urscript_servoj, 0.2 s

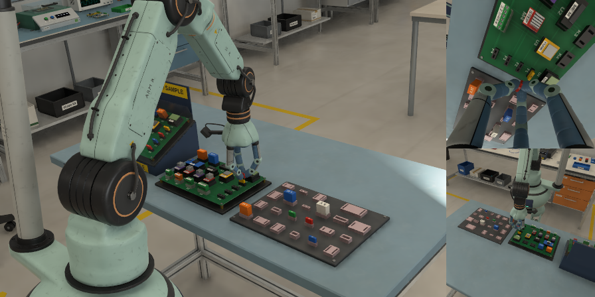R joints -14 28 107 -3 40 16, 446 111 61, -3 -1 -100, 100 0 -3, 1, tips 0 -10 146, 5 5 144, -6 5 144. Torso joints 286. Base. Camera -464 -789 740, 62 66 -43, 69 -71 -9
servoj([-0.2376, 0.4858, 1.8666, -0.0531, 0.6967, 0.2736])
rq_move(253)
set_thumb([0.000, -0.010, 0.146])
set_index([0.005, 0.005, 0.144])
set_middle([-0.006, 0.005, 0.144])
set_torso([0.286])
set_base([0.000, 0.000, 0.0000])

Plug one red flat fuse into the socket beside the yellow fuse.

servoj([-0.2737, 0.4879, 1.8893, -0.0487, 0.6772, 0.3073])
rq_move(231)
set_thumb([0.000, 0.011, 0.133])
set_index([-0.015, -0.009, 0.127])
set_middle([0.014, -0.009, 0.127])
